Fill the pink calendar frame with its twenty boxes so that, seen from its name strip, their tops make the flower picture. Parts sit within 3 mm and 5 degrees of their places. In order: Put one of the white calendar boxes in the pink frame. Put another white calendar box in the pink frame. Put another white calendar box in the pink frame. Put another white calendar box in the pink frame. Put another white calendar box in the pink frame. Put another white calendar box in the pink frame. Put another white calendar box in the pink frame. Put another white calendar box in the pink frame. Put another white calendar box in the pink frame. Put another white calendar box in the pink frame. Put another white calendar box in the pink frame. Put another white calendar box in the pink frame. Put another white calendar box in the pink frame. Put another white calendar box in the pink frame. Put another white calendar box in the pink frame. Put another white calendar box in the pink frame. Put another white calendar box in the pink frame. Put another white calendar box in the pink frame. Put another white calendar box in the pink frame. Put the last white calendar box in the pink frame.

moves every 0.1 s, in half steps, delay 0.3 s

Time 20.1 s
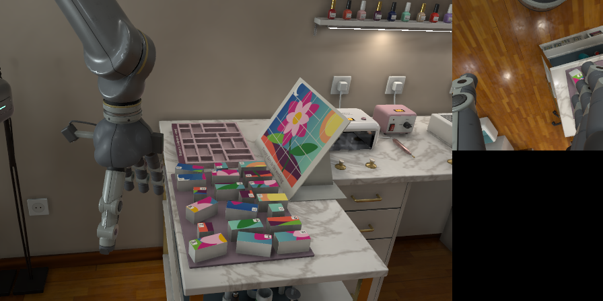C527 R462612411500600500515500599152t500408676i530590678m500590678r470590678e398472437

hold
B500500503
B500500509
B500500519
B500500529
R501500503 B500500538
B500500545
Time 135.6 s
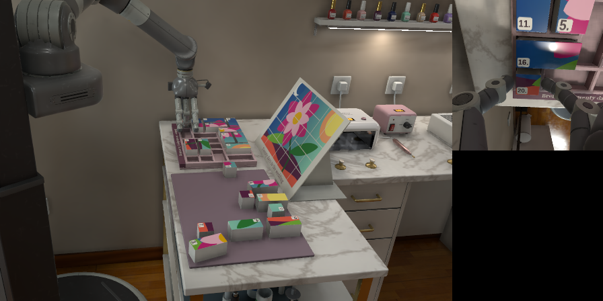C527 R469664650501600500519500402042t500466676i530624658m500532678r470624657e395539614

R525470452500474500500
R537482426500462500500
R548492404500452500500
R556498390498444500500
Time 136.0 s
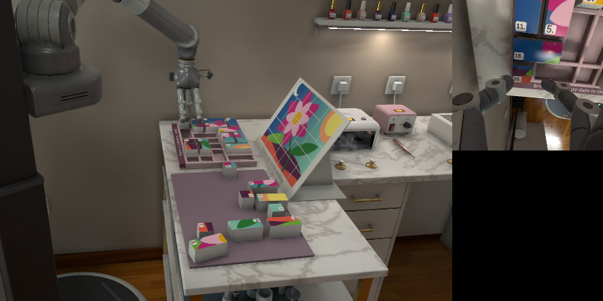C527 R472654644501600500530500405043t500466676i530624657m500532678r470625657e396530612

R559500384498440500500
R559500384498440500500
R557500384498440500500e583462461
R557500382500440500500e586466455
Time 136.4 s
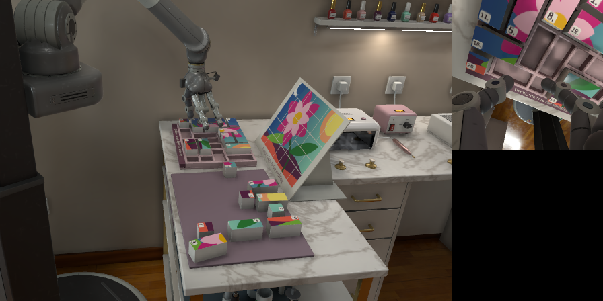C527 R484653621500600501566500425043t500466676i530625657m500532678r470625657e411518606

R557500384500440500500e589468446
R559498384498440500500
R559498384498440500500
R557500384498442498500
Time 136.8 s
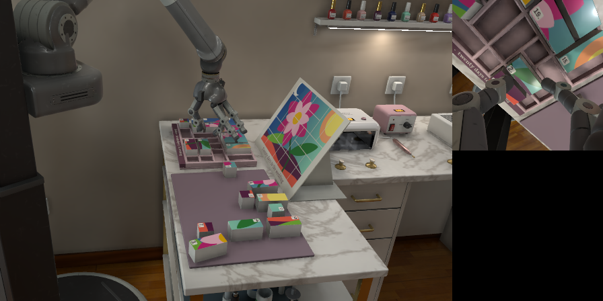C527 R496654596500600501593500463043t500466676i530625657m500532678r470625657e431510595

R551504399500448498500
R540508417500458500500
R528514445500472500500
R517520467500482500500
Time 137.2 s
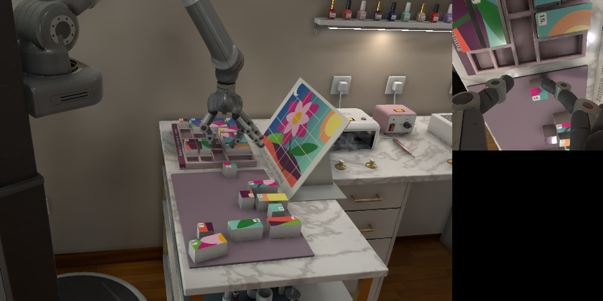C527 R509654571500600500600500507043t500466676i530625657m500532678r470625657e450506580

R506514485
R501504496
R500500500
hold
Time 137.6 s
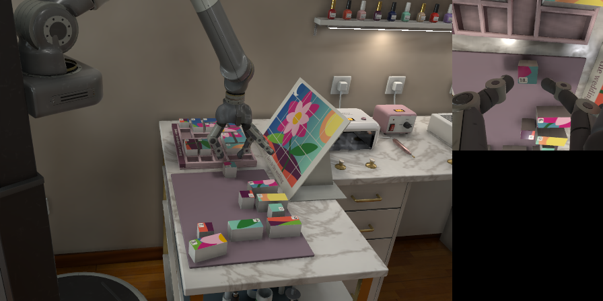C527 R513657563500600501597500522043t500466676i530625657m500532678r470625657e458507573

R500504500
R500520500
R500538500
R500540500
